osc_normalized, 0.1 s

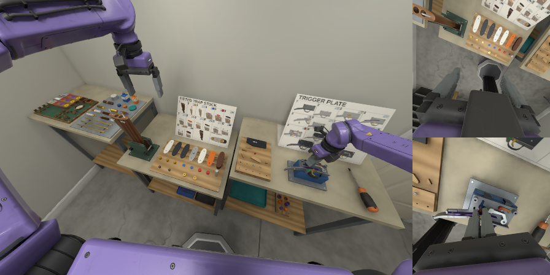R 490 -442 971, 0 0 -100, 30 -95 0, 8. L 545 263 1257, 0 0 -100, 0 -100 0, 94. Base. Camera 127 7 1529, 64 6 -77, 9 -100 0

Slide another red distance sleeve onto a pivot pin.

[0.001, -0.001, -0.015, 0.000, 0.000, 0.000, 0.99, 0.000, 0.000, 0.000, 0.000, 0.000, 0.000, -1.00, 0.000, 0.000, 0.000]
